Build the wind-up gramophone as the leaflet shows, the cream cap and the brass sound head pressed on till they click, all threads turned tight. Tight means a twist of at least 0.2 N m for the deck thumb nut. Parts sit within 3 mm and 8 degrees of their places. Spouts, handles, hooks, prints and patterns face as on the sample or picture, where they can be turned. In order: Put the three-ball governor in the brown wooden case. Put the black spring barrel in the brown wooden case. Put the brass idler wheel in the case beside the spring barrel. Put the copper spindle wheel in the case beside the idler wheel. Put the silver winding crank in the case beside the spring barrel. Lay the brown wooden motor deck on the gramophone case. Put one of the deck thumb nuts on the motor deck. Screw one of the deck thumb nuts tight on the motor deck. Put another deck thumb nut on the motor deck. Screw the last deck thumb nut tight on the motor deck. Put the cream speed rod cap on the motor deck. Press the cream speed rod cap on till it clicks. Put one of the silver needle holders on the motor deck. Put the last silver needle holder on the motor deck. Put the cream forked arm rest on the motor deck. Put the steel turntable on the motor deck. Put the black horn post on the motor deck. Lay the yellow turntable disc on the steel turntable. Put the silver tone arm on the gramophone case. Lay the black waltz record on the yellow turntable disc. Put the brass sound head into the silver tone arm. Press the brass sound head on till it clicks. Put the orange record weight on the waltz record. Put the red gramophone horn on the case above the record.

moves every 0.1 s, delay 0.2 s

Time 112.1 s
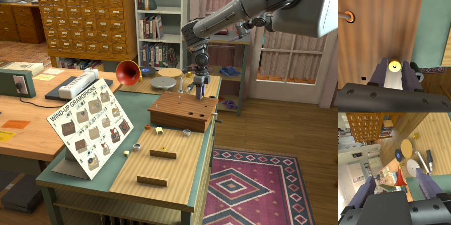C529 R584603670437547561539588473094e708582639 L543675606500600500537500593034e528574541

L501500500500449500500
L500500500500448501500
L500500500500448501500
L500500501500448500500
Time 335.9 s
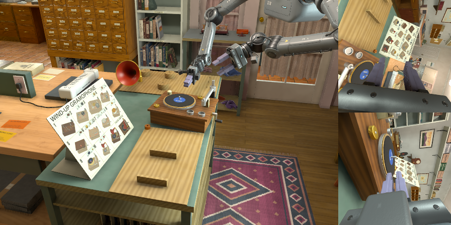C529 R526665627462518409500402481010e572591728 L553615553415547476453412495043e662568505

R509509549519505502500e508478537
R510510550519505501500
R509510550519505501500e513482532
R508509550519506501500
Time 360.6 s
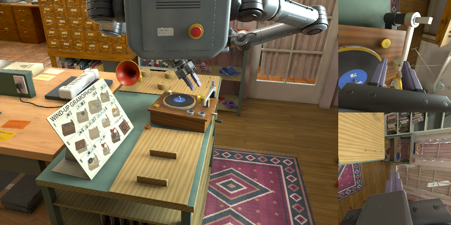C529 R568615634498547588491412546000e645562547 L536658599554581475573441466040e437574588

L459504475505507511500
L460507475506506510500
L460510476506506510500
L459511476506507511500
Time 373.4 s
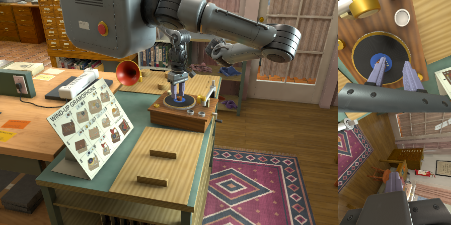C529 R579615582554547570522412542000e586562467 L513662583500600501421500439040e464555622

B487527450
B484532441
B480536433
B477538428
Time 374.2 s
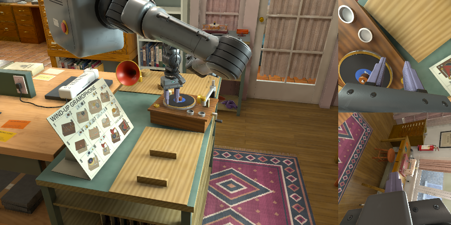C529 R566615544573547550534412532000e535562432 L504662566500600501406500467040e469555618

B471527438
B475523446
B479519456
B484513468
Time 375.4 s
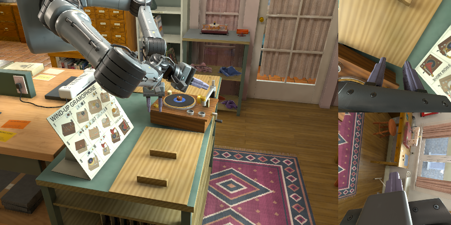C529 R538615506585547524543412520000e473562409 L485662546500600500400500498040e469555607

L496497517499491500500
L493494530498484500500
L491492540498478499500
L489491546497475499500
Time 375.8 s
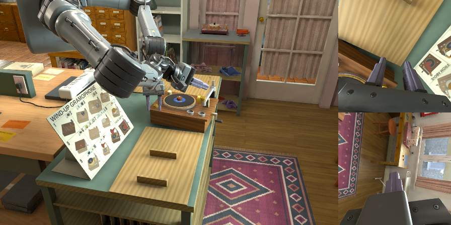C529 R538615506585547524543412520000e473562409 L484662550500600500400500492044e468555611

L488490547497474499500
L489490548498474499500
L489491547498474499500
L489491548498473499500
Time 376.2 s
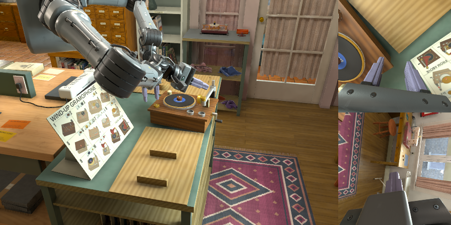C529 R537615506585547524543412520000e473562409 L479658569503600496410501457048e460554633

L489490548498473498500
L490490548498474498500e459489540
L490491548498474498500
L490491548499474497500
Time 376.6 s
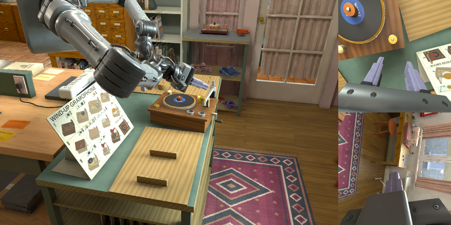C529 R537615506585547524543412520000e473562409 L475653590507600495435501424048e444551654

L489491549499474497500
L489490549500474498500
L489490549500474498500
L490490549500474497500
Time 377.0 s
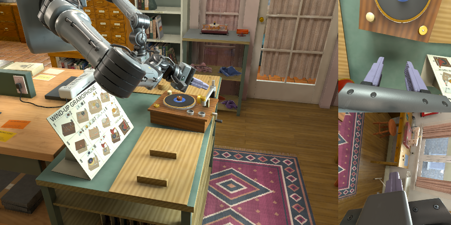C529 R537615506585547524543412520000e473562409 L470649611513599496470500405048e423548668

L489491550500474497500
L489491550501474497500
L489490549501474497500
L489490549501473498500
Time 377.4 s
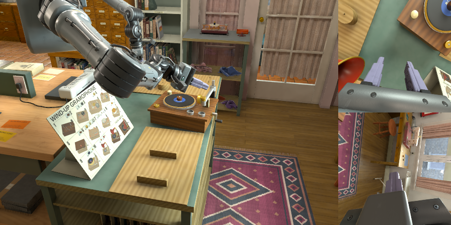C529 R537615506585547524543412520000e473562409 L465645633517598502509500400048e402545675

L488492551501473498500
L489495552502473497500
L488500552503473498500
L488508551503473498500
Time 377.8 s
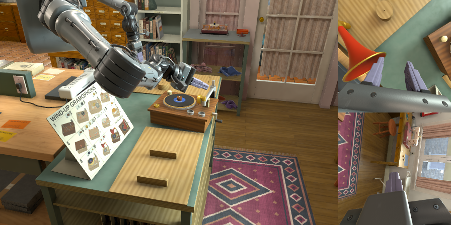C529 R537615506585547524543412520000e473562409 L460641655518598511548500413048e386544677

L488517549502474498500
L487526546502475499500e502502501
L489532543503477499500e510503501
L491534539503479499500e514505501
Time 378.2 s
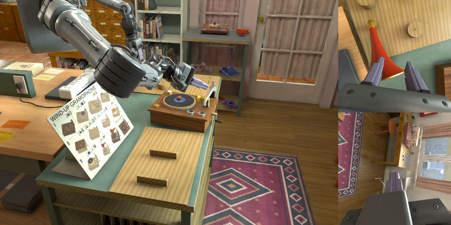C529 R537615506585547524543412520000e473562409 L454644677515597521579501439048e379544676

L490535535502482499500
L493528525502487499500
L496518515501492500500
L499508507501496500500
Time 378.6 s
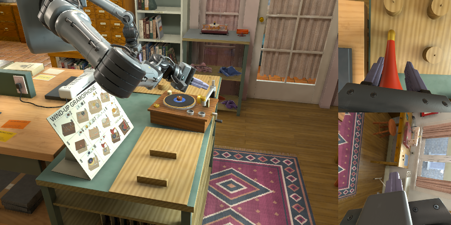C529 R538615506585547524543412520000e473562409 L449659695508596528595501468048e384547676

L500502502
hold
hold
hold
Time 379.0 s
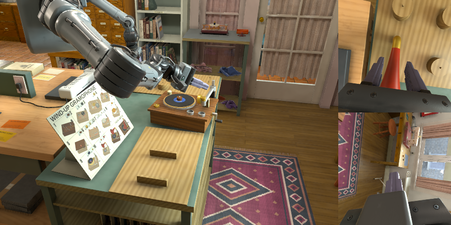C529 R537615506585547524543412520000e473562409 L448664699506595530597501476048e388548676

L500500500
L500503501
L500507502
L501513503499499499500
L502519505
L502521505
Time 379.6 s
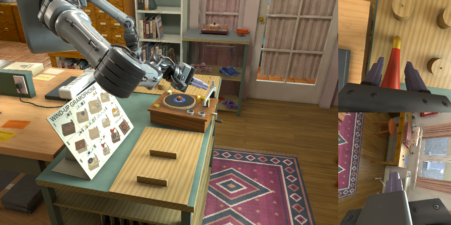C529 R537615506585547524543412520000e473562409 L448665700506595530597501475048e388549676

L501518504500500499500
L501513503
L500508503
L501504502
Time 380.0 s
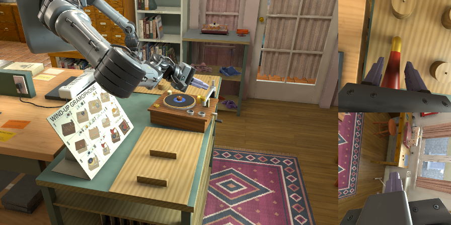C529 R538615506585547524543412520000e473562409 L449673702507595529597500476048e393552676

hold
hold
L500499500500500500460
L500499500500500500460
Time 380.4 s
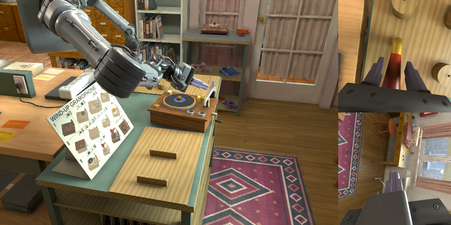C529 R537615506585547524543412520000e473562409 L449676703507595529597500476048e394554675

L500500500500500500460
hold
hold
L500500500500500500465
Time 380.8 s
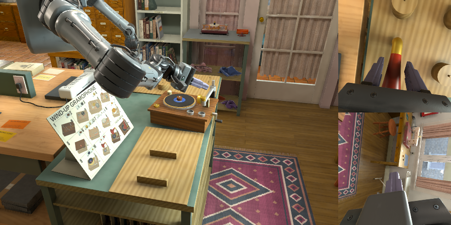C529 R537615506585547524543412520000e473562409 L449675703507595529597500476042e394554675

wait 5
L500497500
L500493500
L500487500
L500483500
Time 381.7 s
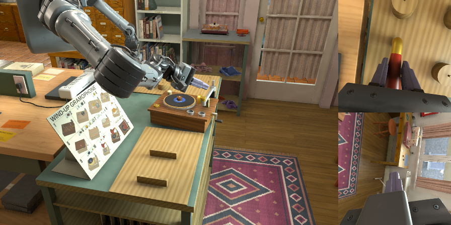C529 R537615506585547524543412520000e473562409 L449675703507595529597500476032e394553675

L500481501
L500480500
L504480497
L509482492500501500500
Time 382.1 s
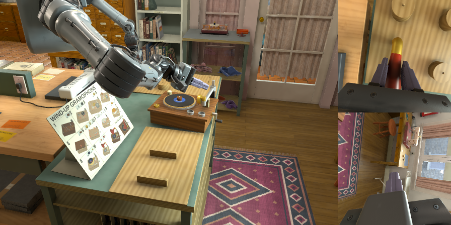C529 R537615506585547524543412520000e473562409 L449669703508595529597500476032e390551676

L519483483500503500500e509495500
L528484475499505500500e517494500
L535485469499507500500
L536487466499507501500
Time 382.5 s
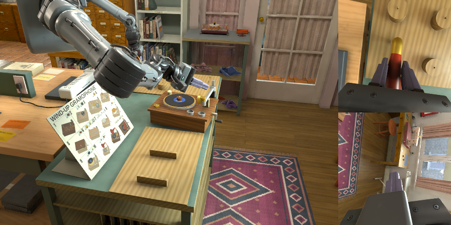C529 R537615506585547524543412520000e473562409 L453661699508595529597500474032e389548676

L538487465499507501500
L539486465499507500500
L538485466500507500500
L537486466500507500500
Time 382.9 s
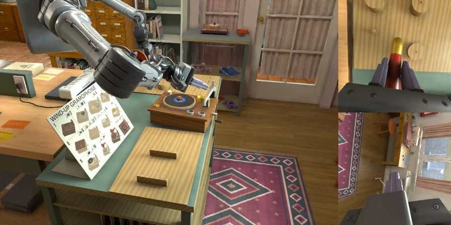C529 R537615506585547524543412520000e473563409 L469655684511596527593500464032e401547675

L538486465499507500500
L537486465499507501500e536495487
L537486466499507501500e538492484
L538486466499507500500
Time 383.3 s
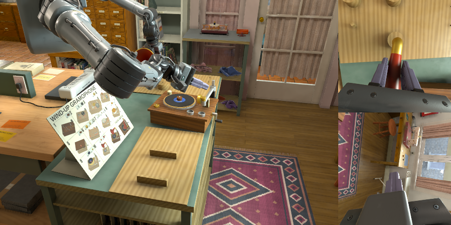C529 R537615506585547524543412520000e473563409 L486648669513596525589500454032e415546672

L538486466499507500500
L538486465500507500500
L537486465500507500500
L537486465499507500500
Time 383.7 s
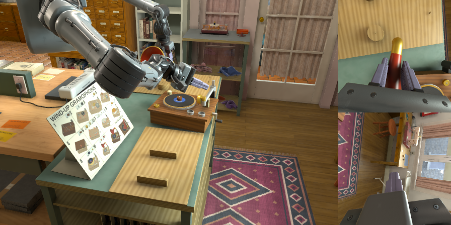C529 R537615506585547524543412520000e473562409 L502642654515596523584500445032e431544664

L537486466499507500500
L538486466500507500500
L537486465500507500500
L537486465500507500500
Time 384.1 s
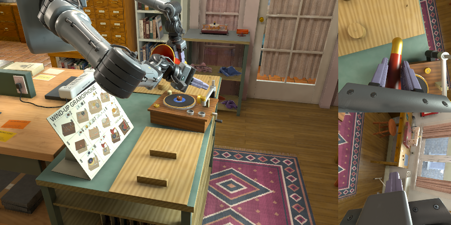C529 R537615506585547524543412520000e473562409 L519637639518596520577499436032e445543653

L538486466500507500500
L538486466499507501500e528493457
L536489467499506501500
L533492469500506500500
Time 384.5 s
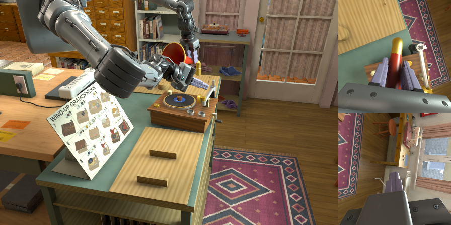C529 R537615506585547524543412520000e473562409 L536631624519596519570500429032e458541638

L525498476500505500500
L517500485500503499500
L508500494
hold
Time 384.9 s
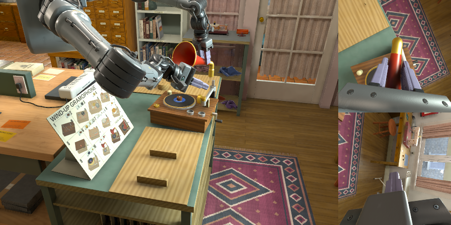C529 R538615506585547524543412520000e473562409 L550628611520597516563500423032e468541618

hold
hold
L500503500500500501500
L501506500
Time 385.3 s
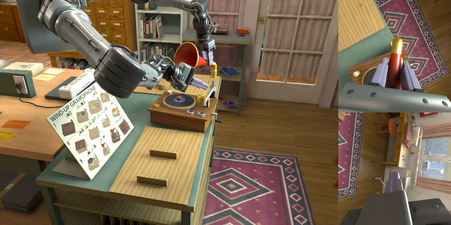C529 R537615506585547524543412520000e473562409 L552628609521596516563499422032e469542615

L501510499500500501500
L500511500501500501500
L500509500
L501506500
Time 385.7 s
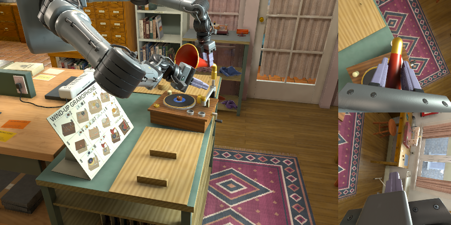C529 R537615506585547524543412520000e473562409 L552630609520597516563500422032e469544612

L500505501
L500503500
hold
hold
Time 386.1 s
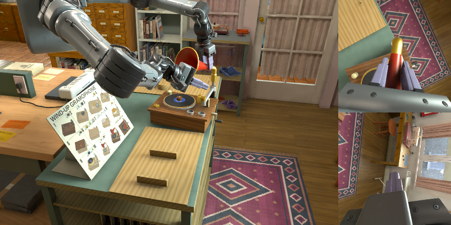C529 R537615506585547524543412520000e473562409 L552634609519597517563501422032e470546610

hold
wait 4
L501501500499500501500
L501504500
L501509500499500501500
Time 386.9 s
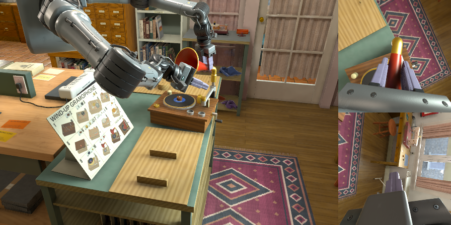C529 R537615506585547524543412520000e473562409 L552634609519597517563501422032e470546610

L501512501499500501500
L501512500499500501500
L501510500
L500506500
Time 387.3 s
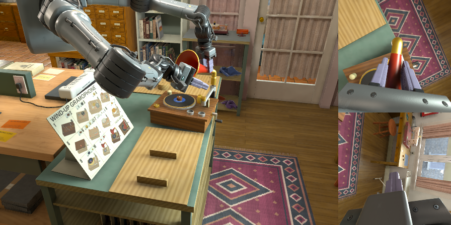C529 R537615506585547524543412520000e473562409 L552639609517597515563501422032e470550606

L500503500
hold
hold
hold
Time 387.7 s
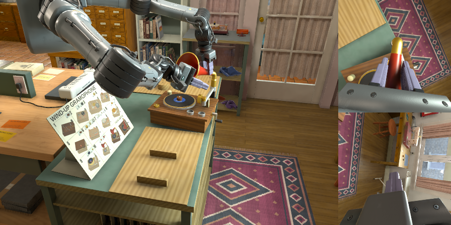C529 R537615506585547524543412520000e473562409 L553641609517597515563501422032e470552604

hold
L499500500500500499500
L498500499501500499500
L499500499501501499511
hold
